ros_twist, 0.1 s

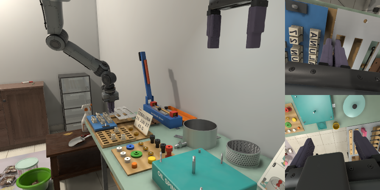R 339 -413 460, 0 0 -100, 0 -100 0, 94. L 319 469 65, 5 12 -99, 100 0 5, 8. Base. Camera -26 -740 455, 41 88 -23, 90 -43 -2

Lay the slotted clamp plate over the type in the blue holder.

right_twist: {linear: {x: 0.000, y: 0.000, z: 0.000}, angular: {x: 0.00, y: 0.00, z: 0.00}}
right_gripper: {position: 0.094}
left_twist: {linear: {x: -0.001, y: -0.001, z: 0.056}, angular: {x: 0.08, y: 0.10, z: 0.00}}
left_gripper: {position: 0.000}
cmd_vel: {linear: {x: 0.000, y: 0.000}, angular: {z: 0.00}}
